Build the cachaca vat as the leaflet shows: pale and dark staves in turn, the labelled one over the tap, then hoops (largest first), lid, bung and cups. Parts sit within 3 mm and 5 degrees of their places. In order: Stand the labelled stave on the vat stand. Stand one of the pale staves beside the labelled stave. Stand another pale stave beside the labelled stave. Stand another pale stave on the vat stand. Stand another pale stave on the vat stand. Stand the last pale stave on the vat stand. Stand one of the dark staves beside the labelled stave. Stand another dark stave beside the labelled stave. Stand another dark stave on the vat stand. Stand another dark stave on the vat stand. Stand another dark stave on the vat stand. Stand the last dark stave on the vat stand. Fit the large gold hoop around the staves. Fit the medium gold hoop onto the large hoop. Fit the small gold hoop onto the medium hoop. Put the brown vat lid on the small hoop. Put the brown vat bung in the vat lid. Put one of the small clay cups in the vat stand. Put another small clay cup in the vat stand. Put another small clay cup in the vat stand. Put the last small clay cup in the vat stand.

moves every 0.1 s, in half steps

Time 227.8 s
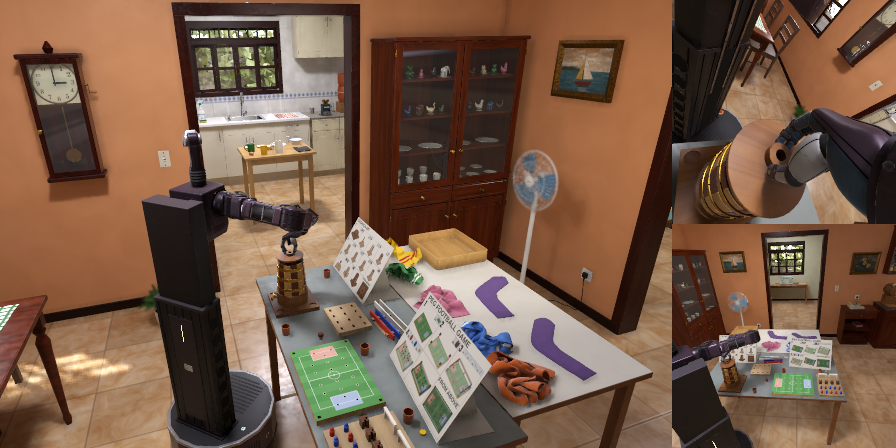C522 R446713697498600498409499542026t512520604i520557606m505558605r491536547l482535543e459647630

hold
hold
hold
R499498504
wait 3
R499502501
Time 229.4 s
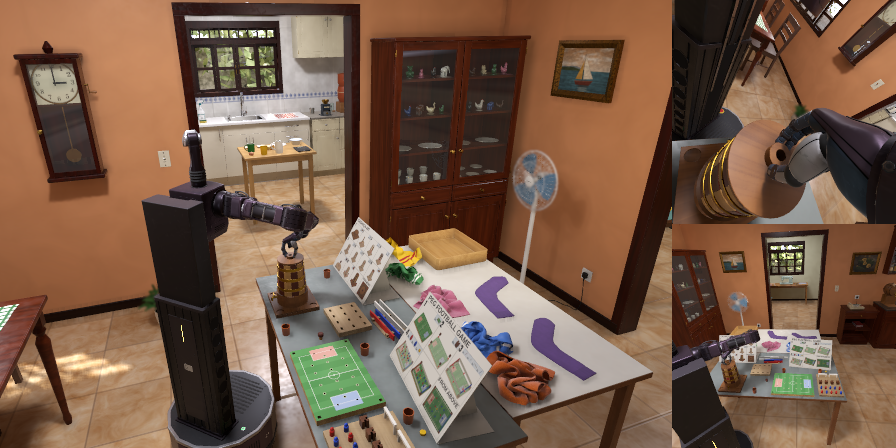C522 R446717697498600498409499542026t512520604i520557606m505558605r491536547l482535543e460647632

R497506503
R497506503
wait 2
Rt501513497i499493498m500493498
Rt500504499i500498499m500498499
R499500501t500499500i500501500m500501500
Rt500497500i500503500m500503500
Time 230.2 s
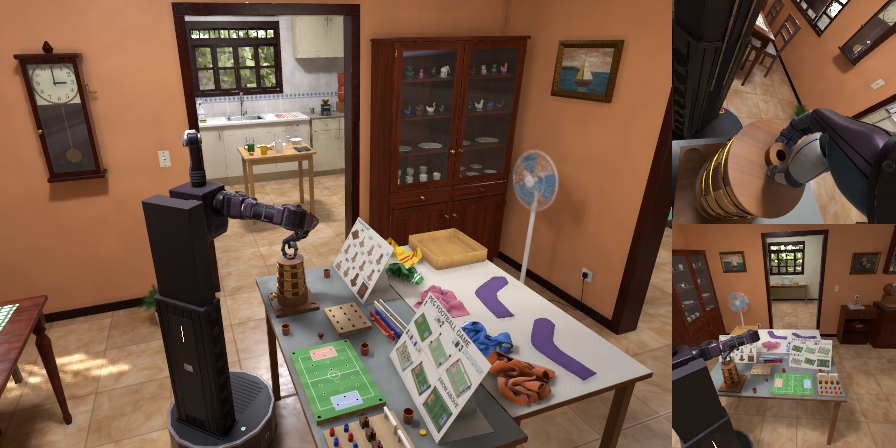C522 R446717698498600498409499542029t512518604i520559605m505559605r491536547l482535543e460647632

Rt500495500i500505500m500505500
Rt500491500i500511500m500509500r500500503l500499503
Rt500494500i500508500m500507500r500499503l500499502
Rt501497500i500504500r500498506l501498505
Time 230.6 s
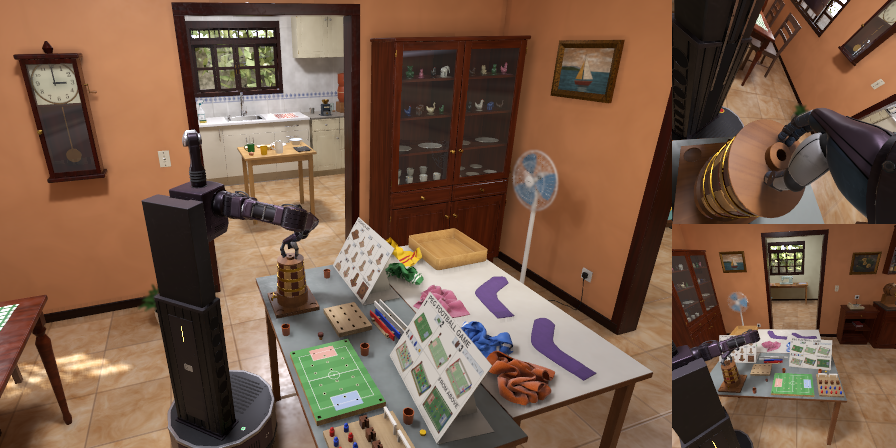C522 R446718697498600498409499542045t512510604i520568606m505568606r491535549l481534545e460647632

Rt501500500r500499503l500500503
hold
Rr500500502l500500501
hold
R499496501
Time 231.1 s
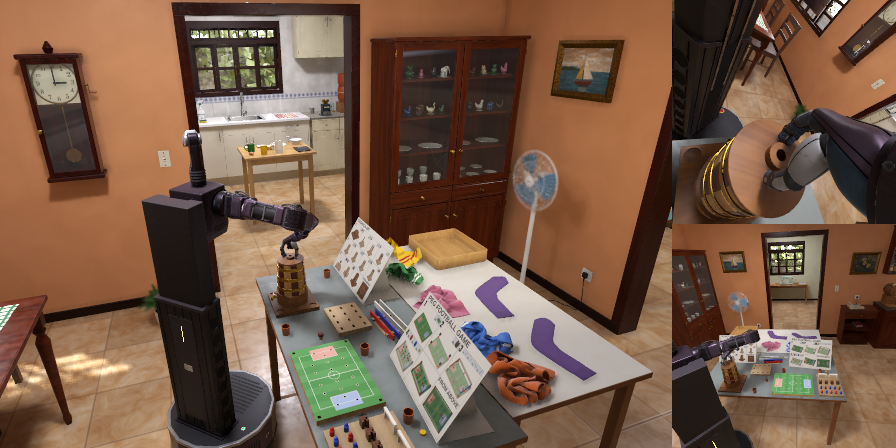C522 R446717697498600498409499542045t513511604i520568606m505568606r491534554l482534548e460647632

R501488496r500500502l500500501
R505478486500502500500
R517480461
R532488437500504500500l501500501
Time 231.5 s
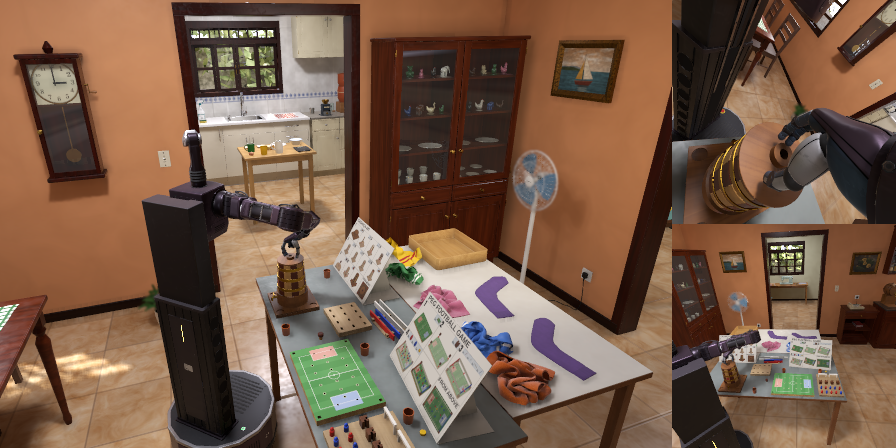C522 R448714692498600498410499543045t513511604i520568606m505568606r491534555l481534549e457646628

R545498413500508500500e451490447
R553504395500514500500e446480449
R555508390500520500500l500499500e451466459
R557510385499524499500e460456473
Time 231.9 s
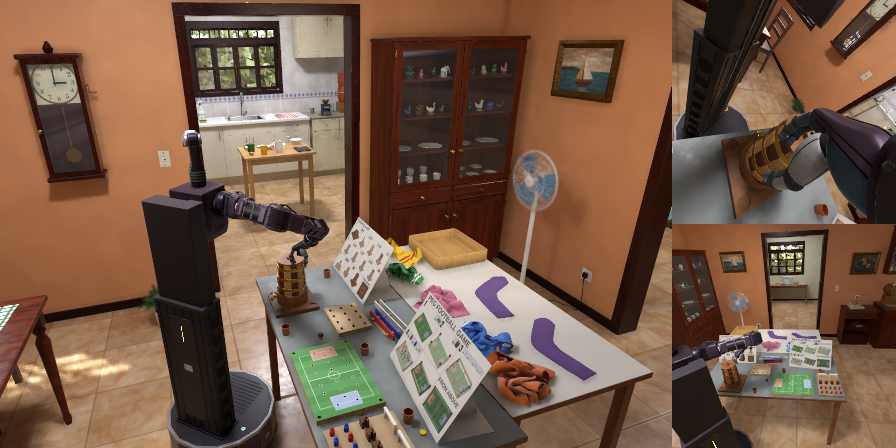C522 R460715671497600499415498553045t513511604i520568606m505568605r491534555l482533550e447641618

R558512387499530499500e471462484
R560514388499536499500e477478486
R560518388499544499500e481502485
R555528390499548499500e490512490
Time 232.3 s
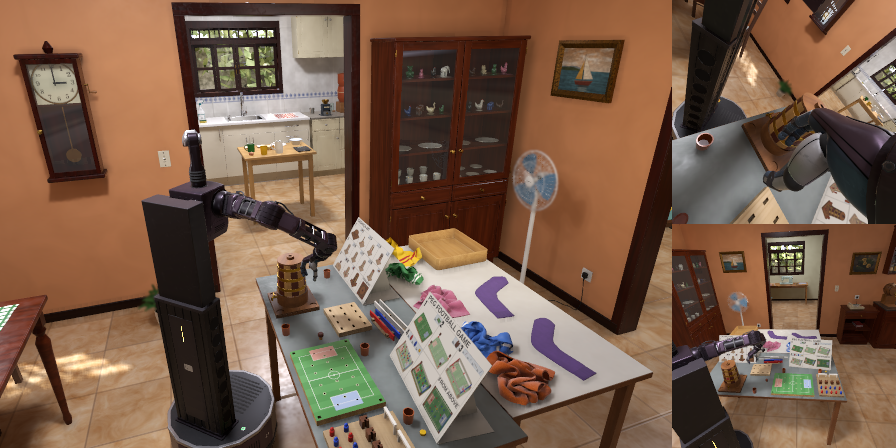C522 R472718648497600500433498574045t513511604i520568606m505568605r491534555l482533550e441637614

R550544398499552499500e503526497
R546564414497554497500
R534584438497558497500
R522602460497560497500
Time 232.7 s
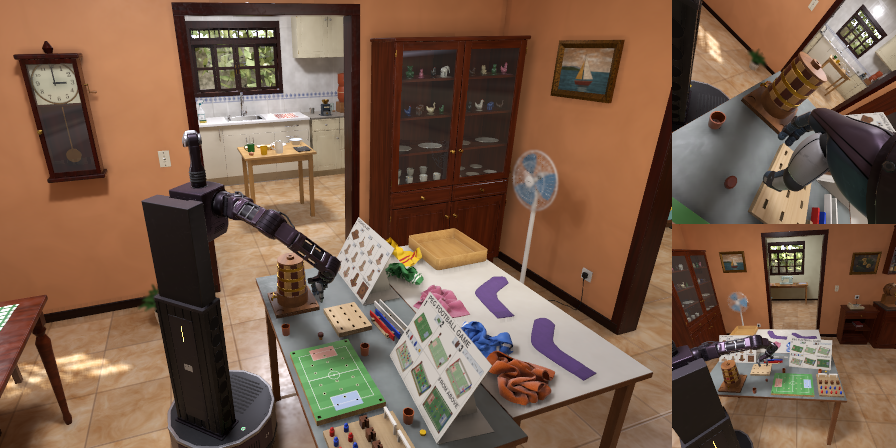C522 R480733631498600500466499594045t513511604i520568606m505568605r491534555l482533550e442645613

R509616481499562499500e486594492
R504622496497564497500e470606488
R500616506498558496500e450618488
R499602507497548497500e446616498
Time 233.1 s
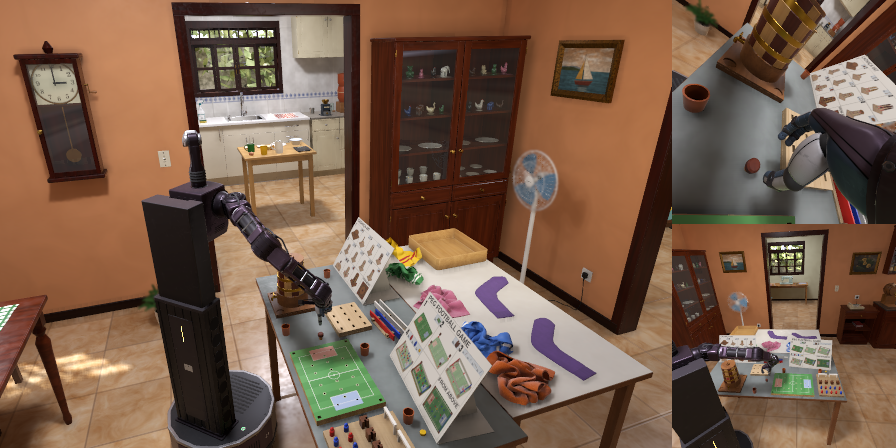C522 R482756629500600500507500600045t513511604i520568606m505568605r491534555l482533550e436665611

R499578507499532499500e461596509
R497552506500516500500e478568515
R499526504
hold
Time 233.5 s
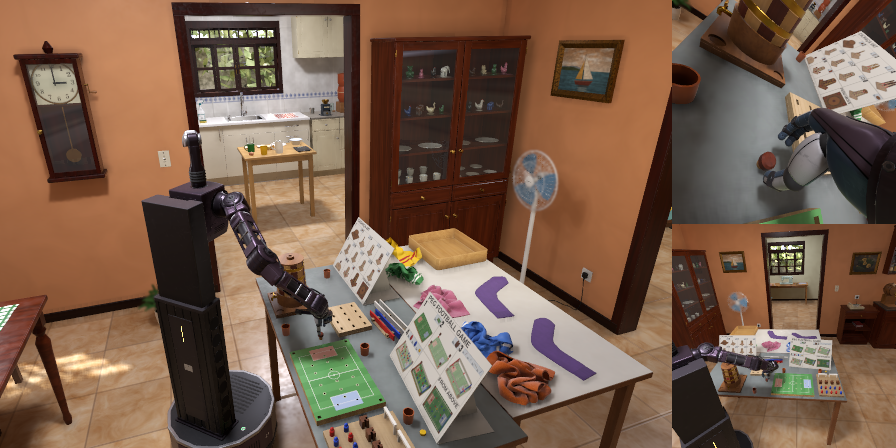C522 R481766629500600501518500598045t513511604i520568606m505568605r491534555l482533550e430680613

R500498503499500499500
hold
hold
R497506503t500505500i500495500m500495500
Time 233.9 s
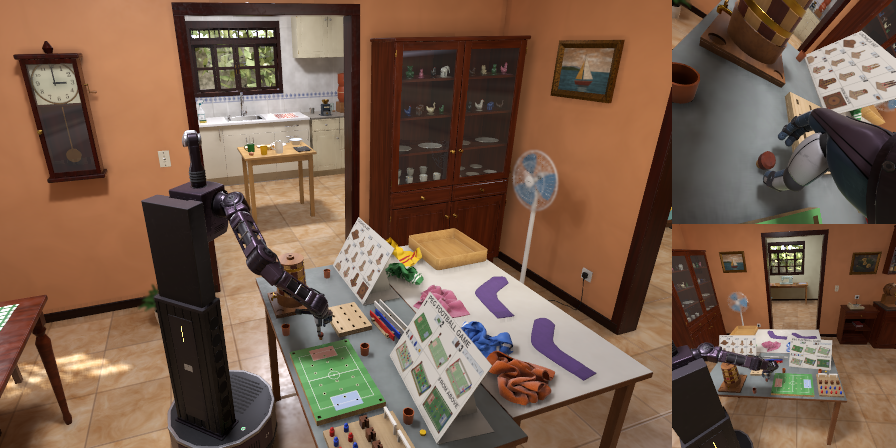C522 R481766629500600500518500598045t513511604i520568606m505568606r491534555l482533550e430680613

R494512500
R496518499t500505500i500495500m500495500
R496520499t500504500i500494500m500495500
R499520501t500504500i500494500m500495500
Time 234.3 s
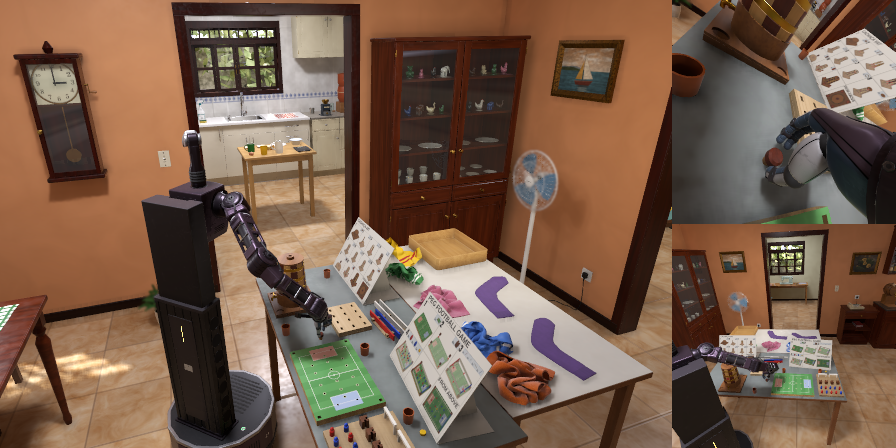C522 R481770629500600500518500598032t513517604i520560606m505561606r491534555l482533550e430683615

R497514503t500504500i500494500m500495500
R497508503t500504500i500494500m501494500
Rt500504500i500494500m501495500
Rt500504500i500494500m500494500
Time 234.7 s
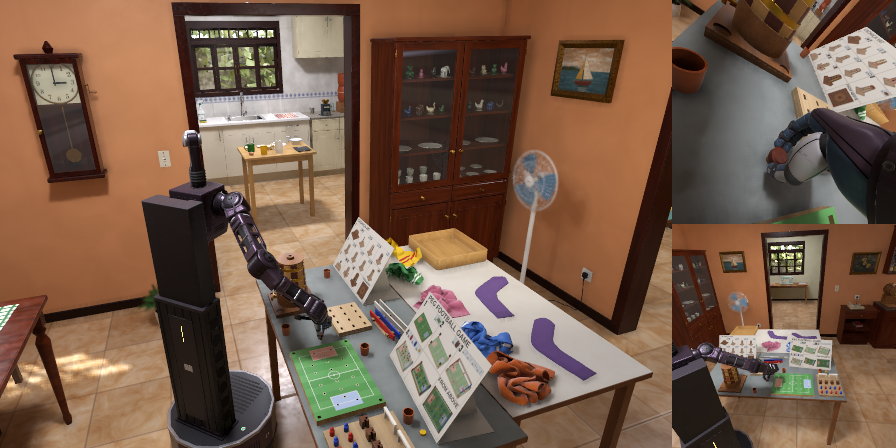C522 R481772629500600500518500598021t513521604i520553606m506554606r491534555l482533550e430686616

R500498503t500504500i500494500m500494500
Rt500501500i500498499m500499499
Rt500507498i499497498m500498498r500500499
Rt501513497i499495498m499496498r500500497l501500498
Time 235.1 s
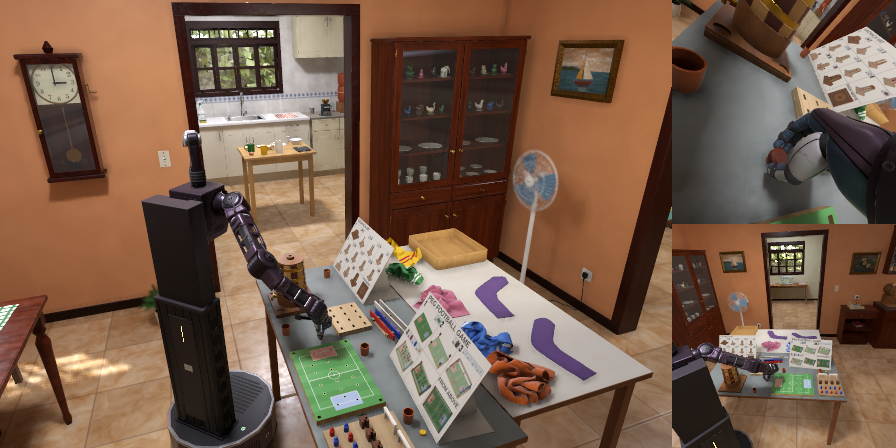C522 R481772629500600500518500598019t513521604i520551605m506553605r491534555l482533550e430686616

Rt501515496i499494498m499494498
R499490504i499493498
R499482504i498491497m500493497r500500498l501500498
R499470501r500500498
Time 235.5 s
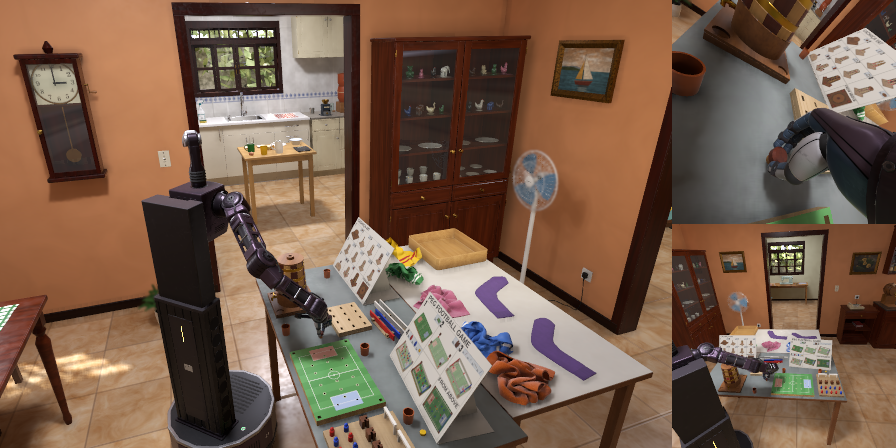C522 R481769629500600500518500598017t513523604i520551605m505552605r491534552l483533547e429684615

R499466501r500500498l500500498
R499476501
R500490503r500500498l500500498
hold
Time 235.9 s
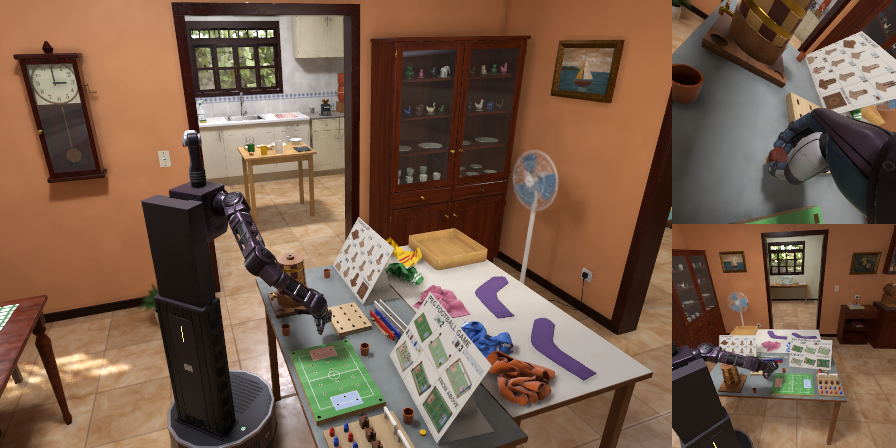C522 R481766629500600500518500598017t513523604i520551605m505552605r492533550l482533545e428680613

hold
Rr500501498l500501499
R497486503e496498496
R497464503
R495434509500498500500
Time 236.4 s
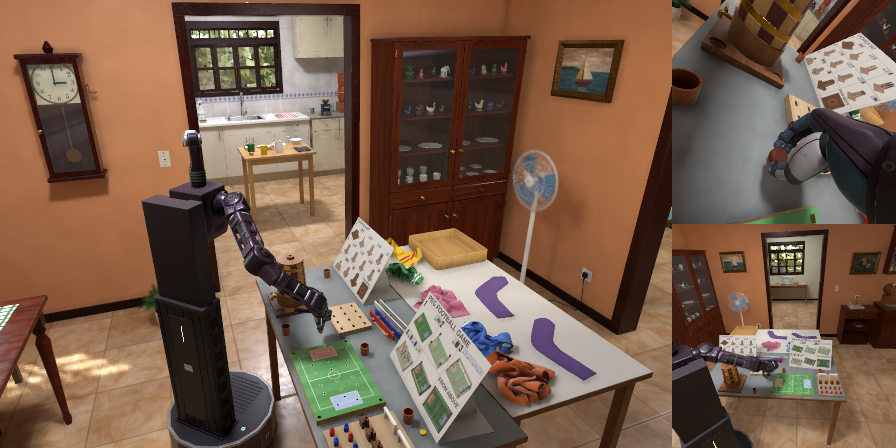C522 R481763629500600500518500598017t513523604i520551605m505552605r492534548l482534544e427678611

R489410520500494500500
R480396542500490500500
R469394564499488501500e484408474
R458400584499484501500e487412482
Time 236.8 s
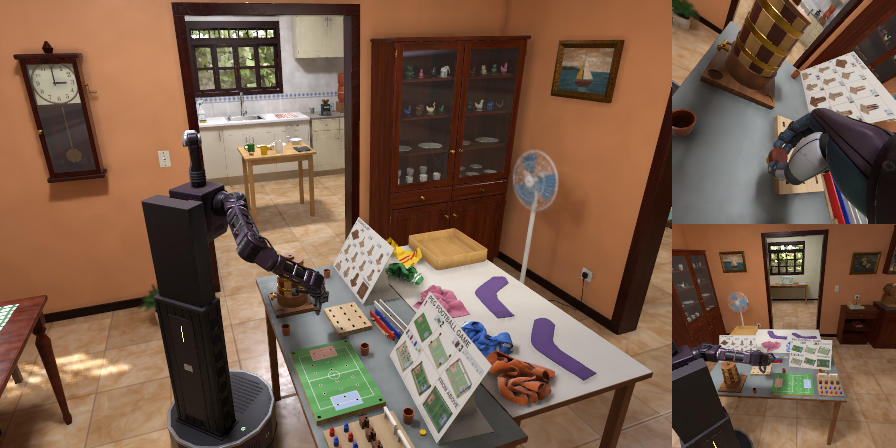C522 R477743636500600499512501599017t513523604i520551605m505552605r492534548l482534544e424661605

R453408596499480501500e497420492
R450416602501476501500
R449422606500472503500
R449424606500468503500e529442516
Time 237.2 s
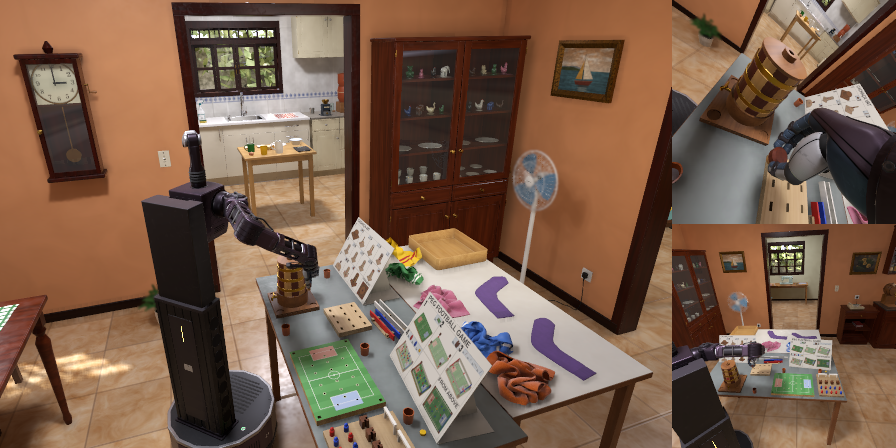C522 R467726655500600498496502600017t513523604i520551605m505552605r492534548l482534544e425644604

R447424607500464503500e532452519
R447424607499460501500e539460523
R447426607499458501500e549468530
R447428607499460501500e556478537
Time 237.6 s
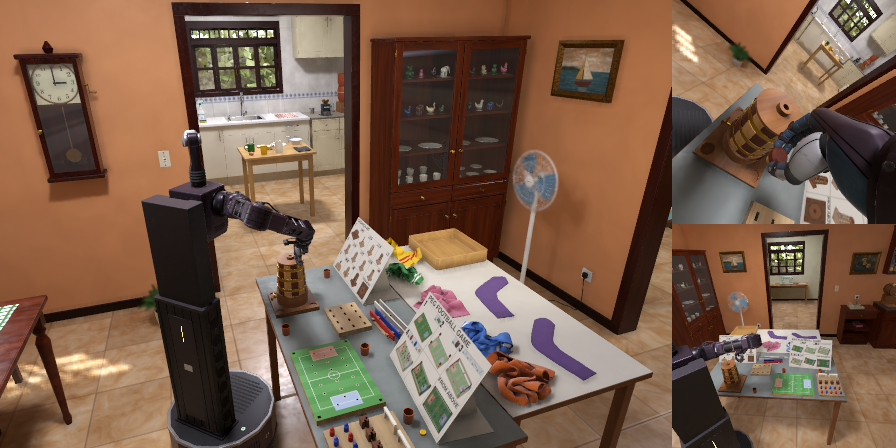C522 R457710676500600496470504595017t513523604i520551605m505552605r492534548l482534544e433634609

R447434605499462501500e562490542
R454446592499466501500e562502542
R462464574499474501500
R474492553499482501500
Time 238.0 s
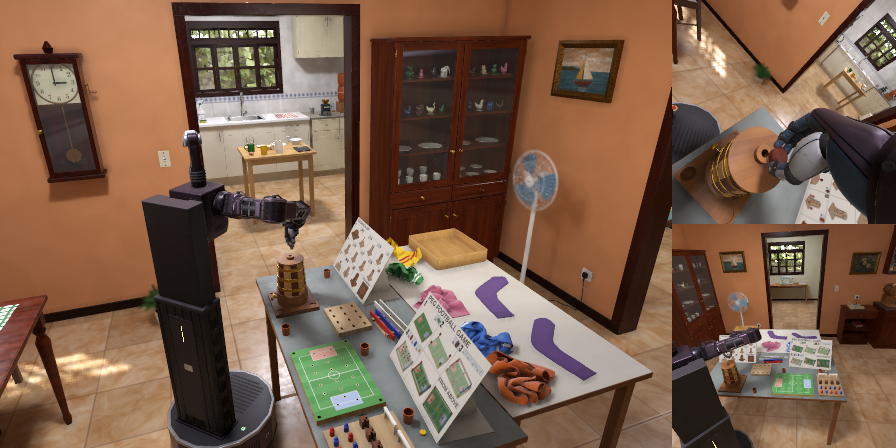C522 R448699694500600494448505585017t513523604i520551605m505552605r492534548l482534544e445633618

R485522530500488500500
R492540514
R496546504
R497536503
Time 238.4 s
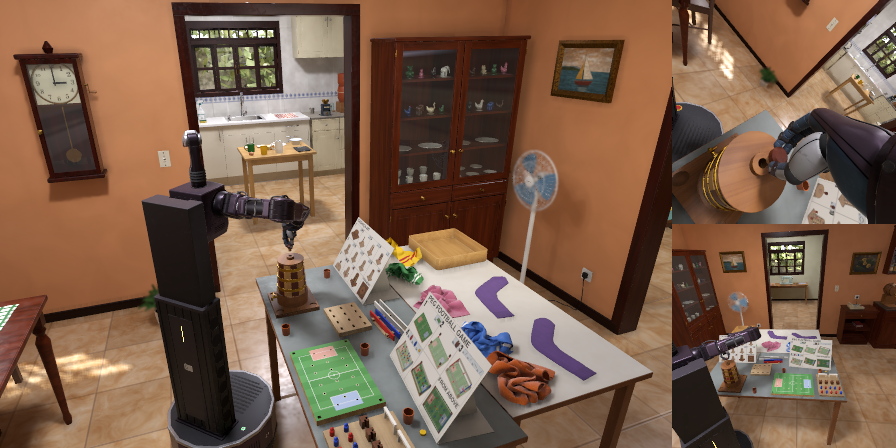C522 R446706698501600494444505582017t513523604i520551605m505552605r492534548l482534544e451635623

R499518501
hold
R499500501
hold
hold
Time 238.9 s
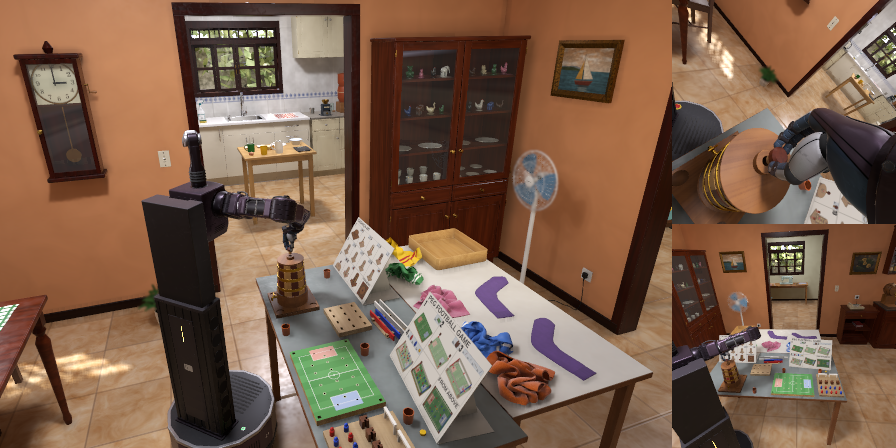C522 R446708698501600494444505582017t513523604i520551605m505552605r492534548l482534544e452635624

R497504503500498500500
R497508503
R497510503
R499510501t500514496m500494498r500501499l500501499
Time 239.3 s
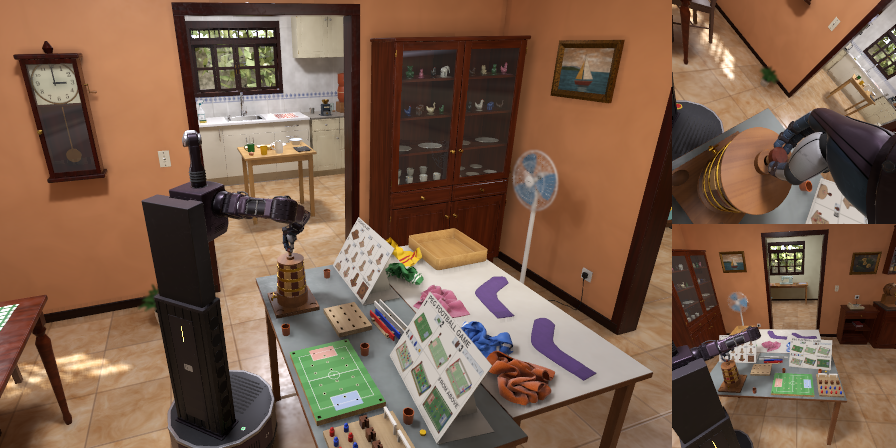C522 R445710698501600494443505582017t513523604i520551605m505552605r492534548l482534544e452636624

R499510501
R499510501
R497512503
R497512503
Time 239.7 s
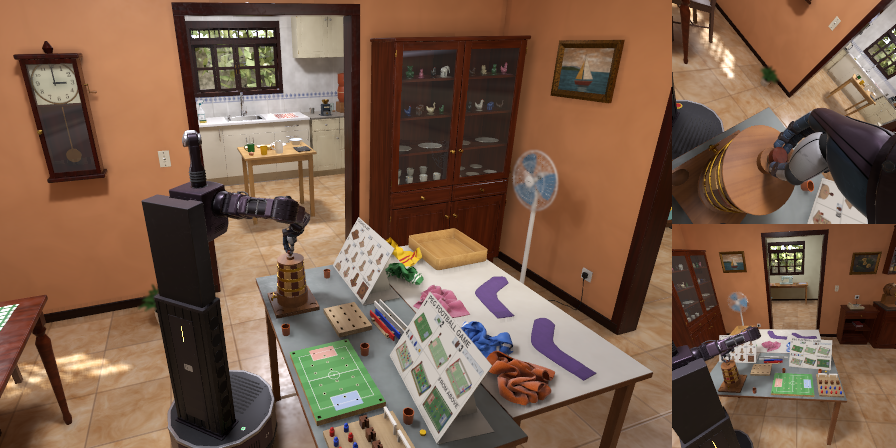C522 R445712698501600494443505582017t512523604i520551605m505553605r492535547l482535543e453636625

R500512503
R500510503
R499510501
R497510503
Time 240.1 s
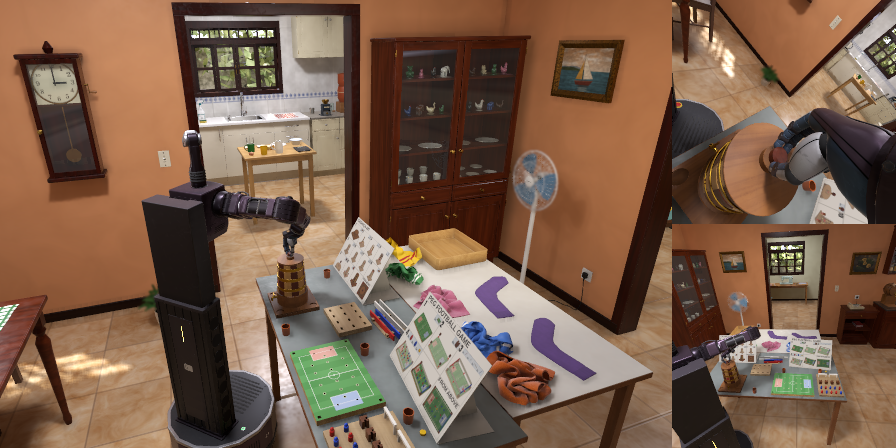C522 R446714698501600494443505582017t512523604i520551605m505553605r492535547l482535543e454637626

hold
R499500501
hold
hold
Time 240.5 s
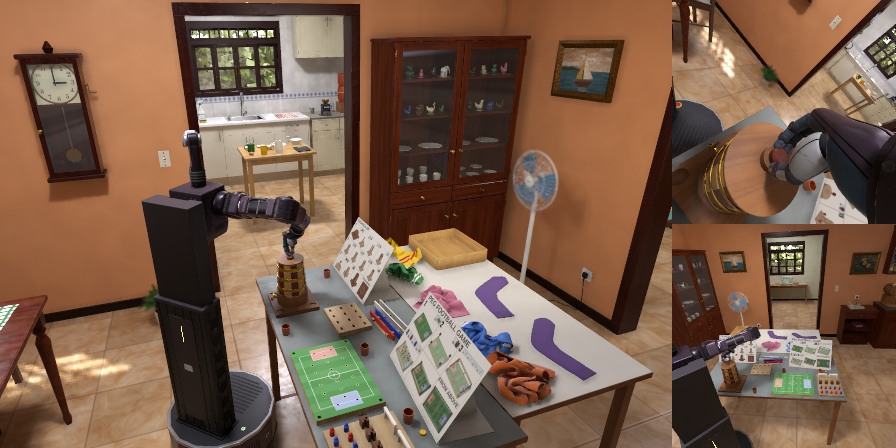C522 R446714698501600494443505582017t512522604i520551605m505552605r492535547l482535543e454637626

Rt503514496i499493498r500501500
hold
hold
Rt501511497i499494498m500495498
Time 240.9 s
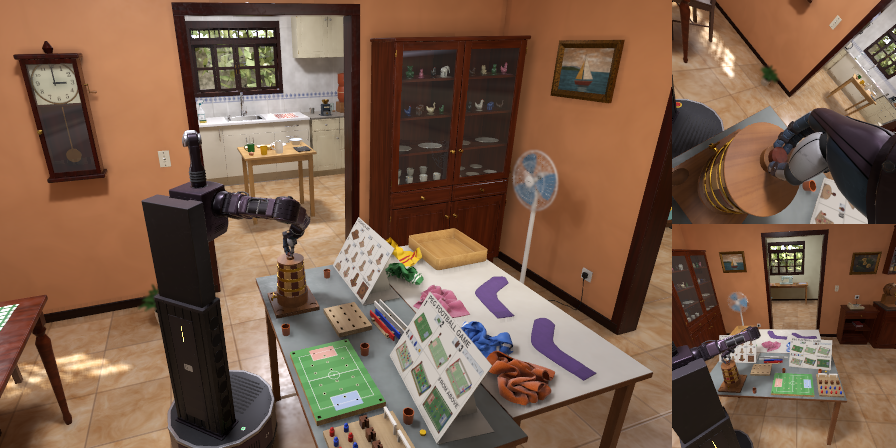C522 R446714698501600494443505582017t513522604i520551605m505552605r492536547l482535543e454637626

Rt500504499i500498499m500498499
R499498501t500499500i500501500m500501500
Rt500497500i500503500m500503500
Rt500495500i500505500m500505500
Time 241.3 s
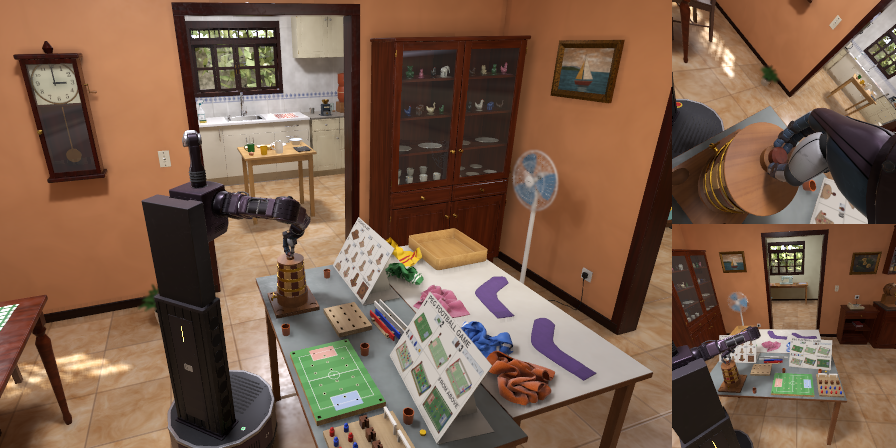C522 R446714698501600494443505582021t513520604i520553606m505554605r492536547l482535543e454637626

Rt500483500i500519500m500519500r500498502l500500502
Rt500485500i500520500m500518500r500497503l500499503
Rt500490500i500514500r500499505l501498505
Rt500497500r500500504l500499503
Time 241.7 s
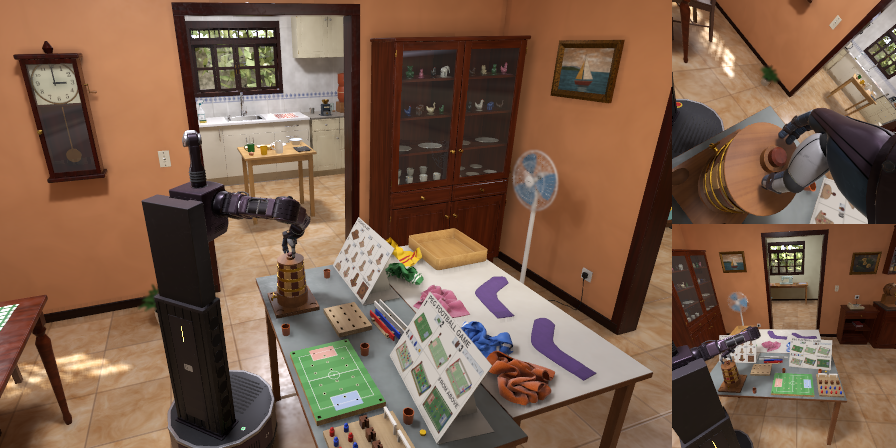C522 R446714698501600494443505582054t512506604i520572606m505572605r492534550l482533546e454637626

Rr500499503
Rr500500502l500500501
Rr500500503l501500503
R499498504
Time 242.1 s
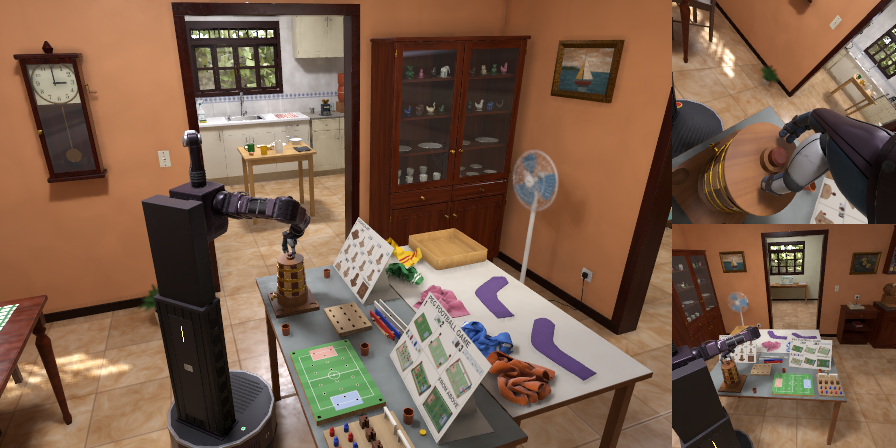C522 R446714698501600494443505582056t512505605i520573606m505573605r492534555l482533549e454637626

R502490510
R508482518
R522486540500502500500
R540498566503504500500
